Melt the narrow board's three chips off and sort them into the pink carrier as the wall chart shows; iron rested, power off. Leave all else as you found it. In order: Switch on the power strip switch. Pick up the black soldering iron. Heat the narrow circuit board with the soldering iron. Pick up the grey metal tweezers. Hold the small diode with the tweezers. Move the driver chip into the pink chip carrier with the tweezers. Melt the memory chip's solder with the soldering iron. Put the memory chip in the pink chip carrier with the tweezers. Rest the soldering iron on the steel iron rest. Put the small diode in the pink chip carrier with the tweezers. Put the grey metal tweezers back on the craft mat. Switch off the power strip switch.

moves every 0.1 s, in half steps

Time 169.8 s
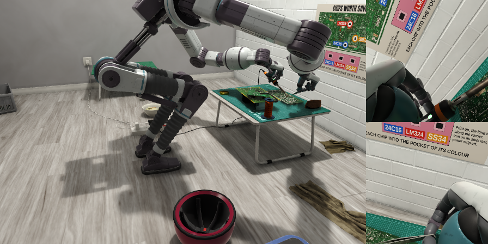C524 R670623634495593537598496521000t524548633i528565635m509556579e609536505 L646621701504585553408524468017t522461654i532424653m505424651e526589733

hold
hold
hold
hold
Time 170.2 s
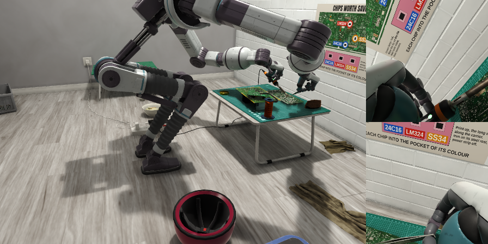C524 R670623634495593537598496521000t524548633i528565635m509556579e609536505 L646621701504585553408524468017t522461654i532424653m505424651e526589733

hold
hold
hold
hold
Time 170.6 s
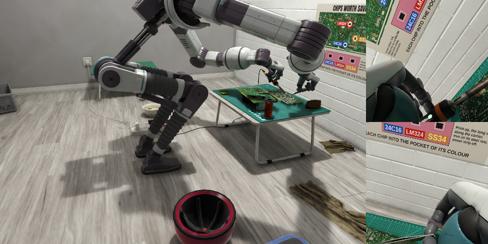C524 R670623634495593537598496521000t524548633i528565635m509556579e609536505 L646621701504585553408524468017t522461654i532424653m505424651e526589733

hold
hold
hold
hold
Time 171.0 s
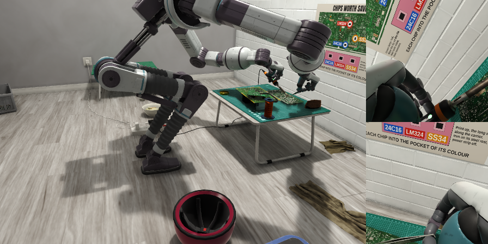C524 R670623634495593537598496521000t524548633i528565635m509556579e609536505 L646621701504585553408524468017t522461654i532424653m505424651e526589733

hold
hold
hold
hold
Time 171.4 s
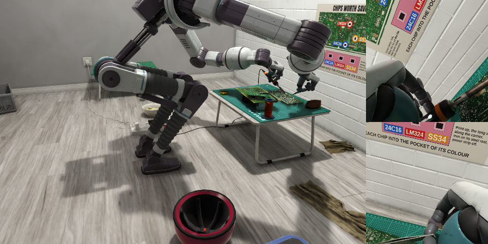C524 R670623634495593537598496521000t524548633i528565635m509556579e609536505 L646621701504585553408524468017t522461654i532424653m505424651e526589733

hold
hold
hold
hold
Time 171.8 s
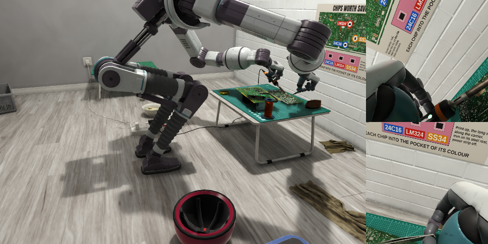C524 R670623634495593537598496521000t524548633i528565635m509556579e609536505 L646621701504585553408524468017t522461654i532424653m505424651e526589733

L500494500
L501488498
L495490496
L487496496
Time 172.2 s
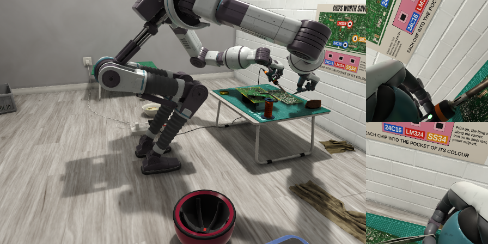C524 R670623634495593537598496521000t524548633i528565635m509556579e609536505 L645619701504585553408524468017t522461654i532424653m505424651e526589733

L486506498
L494510500
hold
L504502501
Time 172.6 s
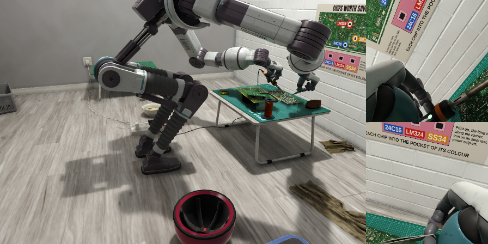C524 R670623634495593537598496521000t524548633i528565635m509556579e609536505 L644621700504585553408524468017t522461654i532424653m505424651e525590733

L506498502
L506498502
L504498501
L504500501
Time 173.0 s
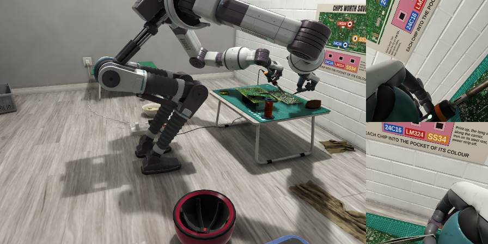C524 R670623634495593537598496521000t524548633i528565635m509556579e609536505 L645621701504585553408524468017t522461654i532424653m505424651e525590733

hold
hold
hold
hold
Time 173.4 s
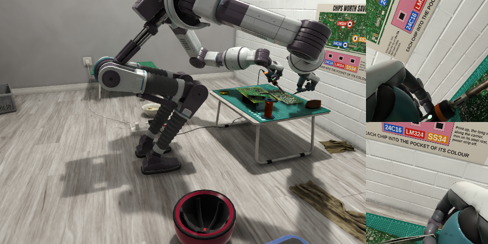C524 R670623634495593537598496521000t524548633i528565635m509556579e609536505 L645621701504585553408524468017t522461654i532424653m505424652e525590733

hold
hold
hold
hold
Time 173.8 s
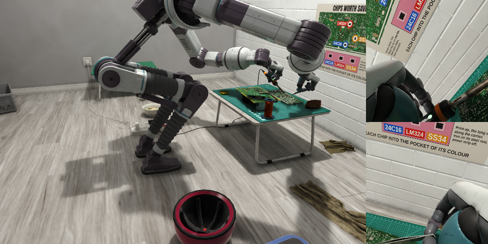C524 R670623634495593537598496521000t524548633i528565635m509556579e609536505 L645621701504585553408524468017t522461654i532424653m505424651e525590733

hold
L502498501
L504498501
L506498500
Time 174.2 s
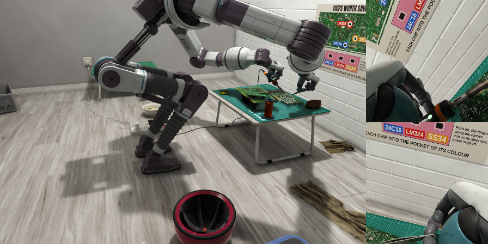C524 R670623634495593537598496521000t524548633i528565635m509556579e609536505 L645621701504585553408524468017t522461654i532424653m505424651e526590733

L504500499
L504500501
hold
L502498501
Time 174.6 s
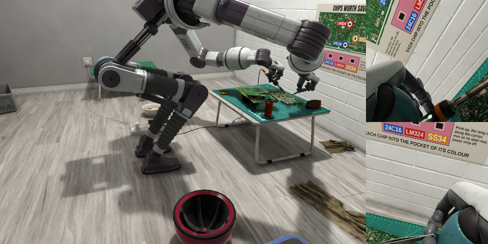C524 R670623634495593537598496521000t524548633i528565635m509556579e609536505 L646621701504585553408524468017t522461654i532424653m505424651e526589732

Rt502508496i501493496
hold
L498498499
L497496497e503494505
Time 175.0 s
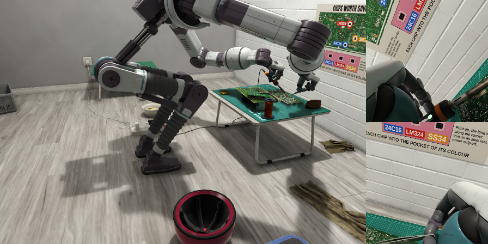C524 R670623634495593537598496521000t525548633i528565635m509556579e609536505 L646621701504585553408524468017t522461654i532424653m505424651e526589732

L497490497
L498486499
L496484507
L495482515
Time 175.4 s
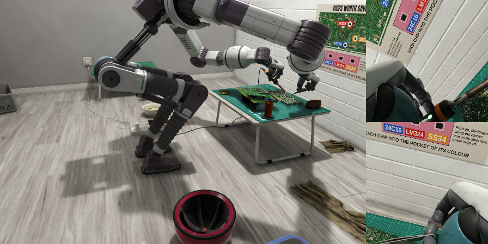C524 R670623634495593537598496521000t525548633i528565635m509556579e609535505 L646618701504585553408524468017t522461654i532424653m505424651e526588734

L494480525
L496482532
L497488524
hold
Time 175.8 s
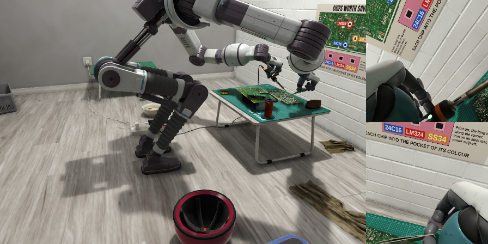C524 R670623634495593537598496521000t525548633i528565635m509556579e609535505 L645615707504585553408524468017t522461654i532424653m505424651e524587737

hold
hold
hold
L500498500
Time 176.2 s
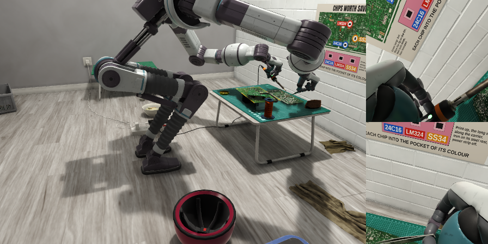C524 R670623634495593537598496521000t525548633i528565635m509556579e609536505 L645615707504585553408524468017t522461654i532424653m505424651e524587737

hold
hold
hold
R499502504500504500500 L500486500
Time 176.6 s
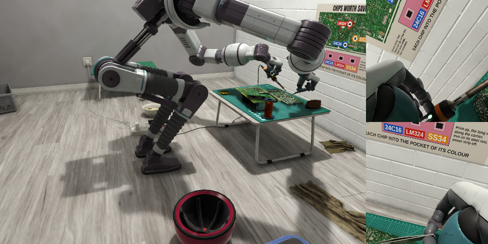C524 R670623634495593537598496521000t525548633i528565635m509556579e609535505 L645615707504585553408524468017t522461654i532424653m505424651e524587737

R499502510500510500500 L499472504
R500506521500516500500 L492466525498500499500e492484525
R500508525500520500500 L484472550496500499500e474478542
R500508527500520500500 L475482578494500498500e451474556
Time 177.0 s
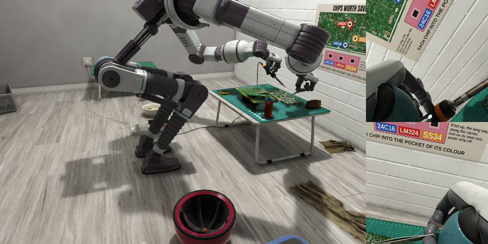C524 R670624637499593538599497512000t525548633i528565635m509556579e610540509 L643610712504585552408524468017t522461654i532424653m505424651e522584742

R499510525498518499500 L469492593494502498500e435472561
R500514515498512499500 L464494602495502496500e425468565
R500516506 L464498602493502496500e425466560
R502512501 L466496602492502498500e426462556
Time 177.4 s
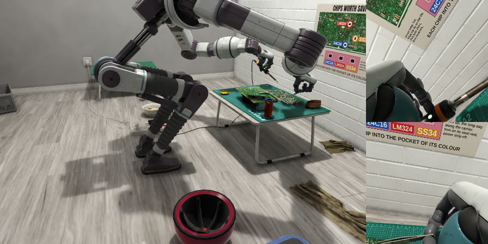C524 R671627641502593537600497503000t525548633i528565635m509556579e611544514 L637609731507587548408524468017t522461654i532424653m505424651e508578754

R499504502501500498500 L466496602494500498500e429458553
L464496602495500496500e429454551
R498500499 L464498600493502496500e428452549
L466496602492502498500e431448545
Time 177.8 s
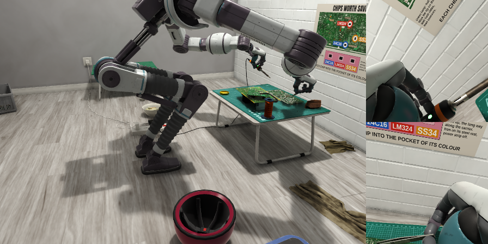C524 R671627641503593537600496503000t525548633i528565635m509556579e611544514 L630609752509589544409525468017t522461654i532424653m505424651e493568765

L466496602494502498500e435446540
L464496602495502496500e436446537
L464496602493502496500e439444533
L464496602e445444529
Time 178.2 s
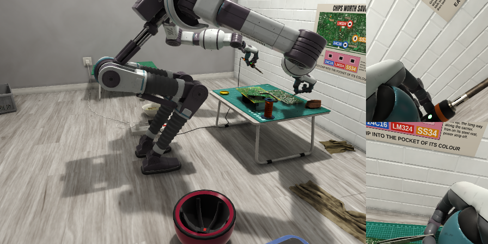C524 R670627641503593537600496503000t525548633i528565635m509556579e611544514 L623608773511591540408525468017t522461654i532424653m505424651e480557773

L466494601495500496500e450444526
L469496593493500496500
L471496585494502498500
L478496564496502499500
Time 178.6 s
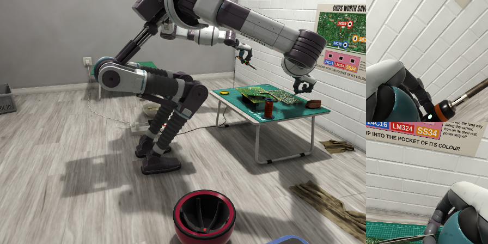C524 R671627641503593537600496503000t525548633i528565635m509556579e611544514 L616608793512592536409525468017t522461654i532424653m505424651e471547777

L484498543
L492500520
hold
hold
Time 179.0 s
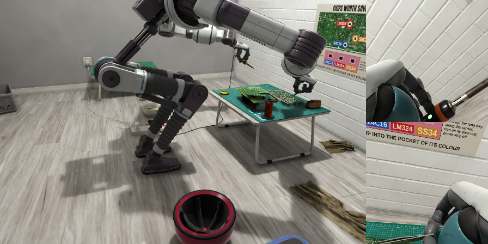C524 R671627641503593537600496503000t525548633i528565635m509556579e611544514 L614608798513593535409525468017t522461654i532424653m505424651e469544778

hold
hold
hold
hold
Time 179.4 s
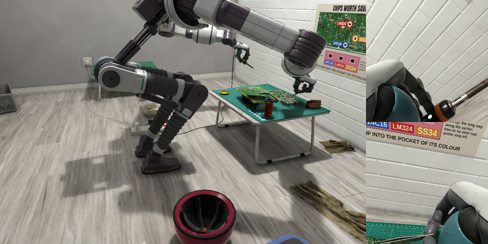C524 R671627641503593537600496503000t525548633i528565635m509556579e611544514 L614608798513593535409525468017t522461654i532424653m505424651e469544778

hold
hold
hold
hold
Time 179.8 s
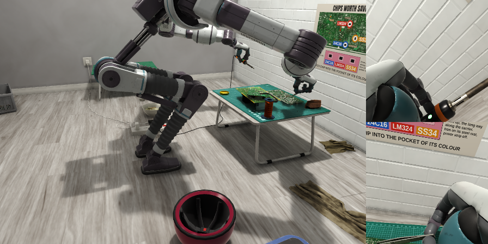C524 R671627641503593537600496503000t525548633i528565635m509556579e611544514 L614608798513593536409525468017t522461654i532424653m505424651e469544778

hold
hold
hold
hold
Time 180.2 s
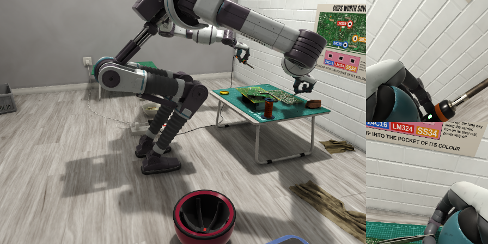C524 R671627641503593537600496503000t525548633i528565635m509556579e611544514 L614608798513593536409525468017t522461654i532424653m505424651e469544778

Rt501506497i501494496
R499502497t501504498i501496498
Rt501503499i501497499
R500502500t501502499i501498499m500499501
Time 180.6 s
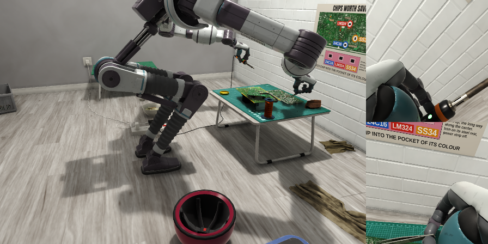C524 R670628641503593537600496503000t525547633i528565635m509556579e611544513 L614608798513593536409525468017t522461654i532424653m505424651e469544778

R500504500i500498499m500499502
R500508500t500501499i500499499m500499504
R500508500m500499505
R500506500m500499505
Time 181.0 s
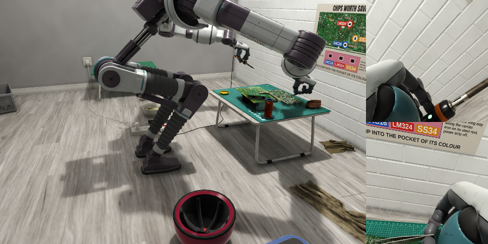C524 R670629641503593537600496503000t525547633i528566635m509555582e611545514 L614608798513593536409525468017t522461654i532424653m505424651e469544778

R500504500t500501500m500500504
Rm500500504
Ri500499500
Rm500500503
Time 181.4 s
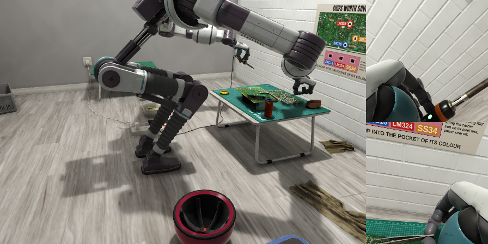C524 R670630641503593537600496503000t524546634i528566635m509554587e610545514 L614608798513593536409525468017t522461654i532424653m505424651e469544778

hold
hold
R501500503500494500500
R503500505500488500500m500500501
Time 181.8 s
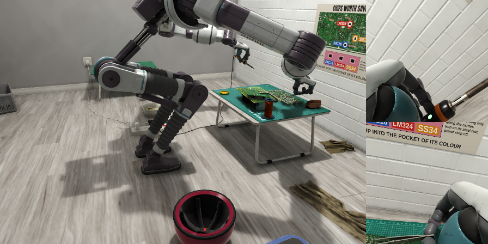C524 R670630641502593537600496504000t524546634i528566636m509554589e611545514 L614608798513593536409525468017t522461654i532424653m505424651e469544778

hold
hold
hold
R506500502500492500500e506486500
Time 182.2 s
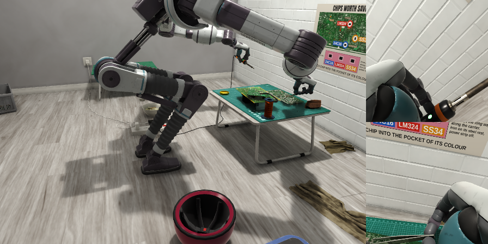C524 R671630641501593537600496508000t524546634i528566636m509554590e611545514 L614608798513593536409525468017t522461654i532424653m505424651e469544778

R510500503500484500500
R510498503500486500500
hold
hold
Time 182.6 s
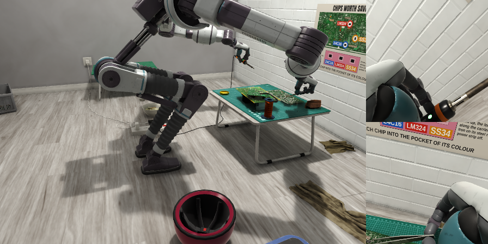C524 R672629642498593537599496516000t524546634i528566636m509554590e612542514 L614608798513593536409525468017t522461654i532424653m505424651e469544778

hold
R499500502
R498500506500502500500
R498500508
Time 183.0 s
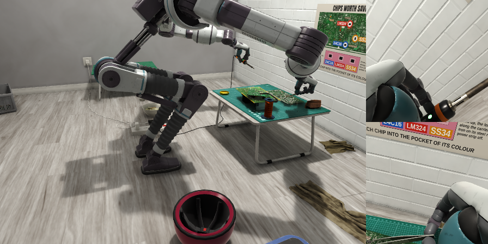C524 R672629642498593537599496515000t524546634i528566636m509554590e612542514 L614608798513593536409525468017t522461654i532424653m505424651e469544778

R496500507
R498500506
R499500504
hold
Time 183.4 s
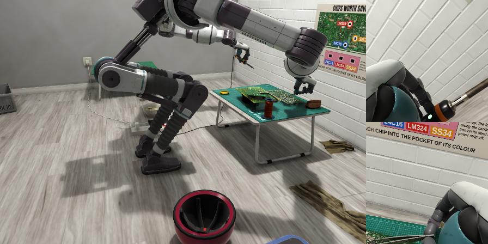C524 R671630644498593537599496515000t524546634i528566636m509554590e612543515 L614608798513593536409525468017t522461654i532424653m505424651e469544778

hold
Rt500502499i500498499
R500500500t501505497i501496497m500500499
Rt501508496i501492496m500500496
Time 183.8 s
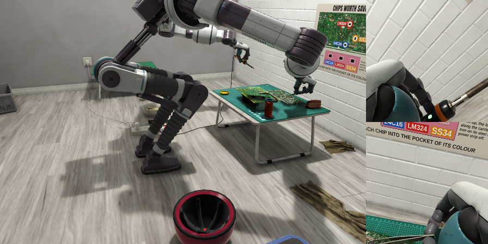C524 R671630644498593537599496515000t524547633i528566636m509554590e612543515 L614608798513593536409525468017t522461654i532424653m505424651e469544778

Rt501510495i502491494
Rm500500496
Rm500500496
Ri501492496m500500496
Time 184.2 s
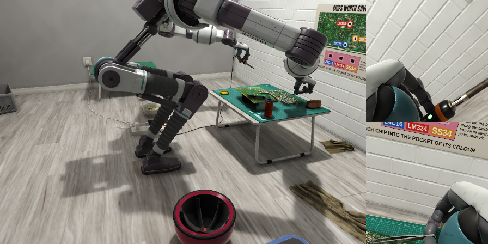C524 R671630644498593537599496515000t524548633i528565634m509555585e612543515 L614608798513593536409525468017t522461654i532424653m505424651e469544778

Rm500500496
Rm500500496
hold
Rt502509496m500501498
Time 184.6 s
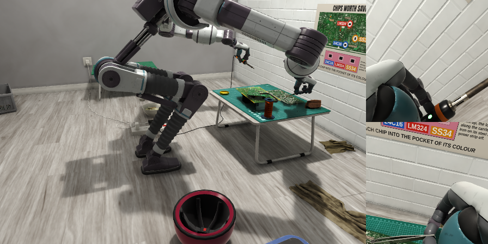C524 R671630644498593537599496515000t524548633i528565635m509555580e612543515 L614608798513593536409525468017t522461654i532424653m505424651e469544778

hold
hold
hold
hold
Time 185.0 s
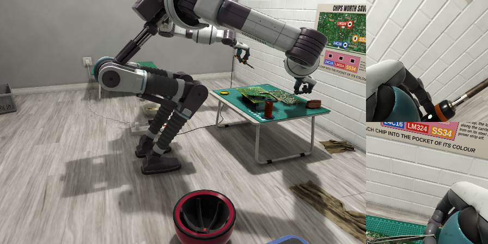C524 R671630644498593537599496515000t524548633i528565635m509556579e612543515 L614608798513593536409525468017t522461654i532424653m505424651e469544778

hold
hold
hold
hold
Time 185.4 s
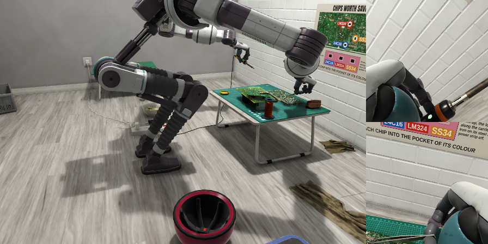C524 R671630644498593537599496515000t524548633i528565635m509556579e612543515 L614608798513593536409525468017t522461654i532424653m505424651e469544778

hold
hold
R499486502
R496476505
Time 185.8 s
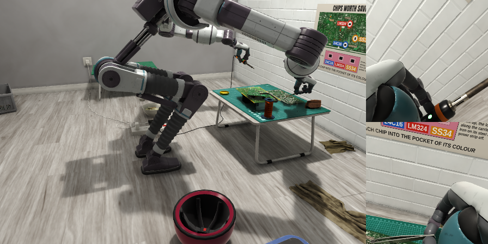C524 R671629644498593537599496515000t524548633i528565635m509556579e612542515 L614608798513593536409525468017t522461654i532424653m505424651e469544778

R481474519498502499500
R463482539e511500524
R444488558496502501500e515508540
R437492568492502498500e517518553
